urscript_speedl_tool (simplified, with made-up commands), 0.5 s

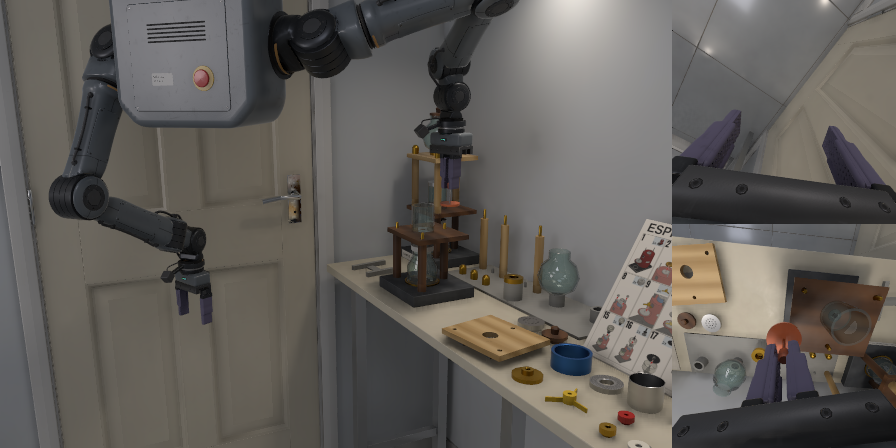R 273 252 1511, 0 100 -1, -62 0 78, 12. L -393 611 1601, 0 100 0, -74 0 67, 94. Base. Camera 1357, 0 22 97, 100 2 0

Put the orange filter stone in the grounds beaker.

right: speedl(in_tool([-0.017, 0.172, 0.002, 0.01, -0.01, -0.45]), a=5)
right: rq_move(255)
left: speedl(in_tool([0.000, 0.000, 0.000, 0.00, 0.00, 0.00]), a=5)
left: rq_move(0)
set_base([0.000, 0.000, 0.000])
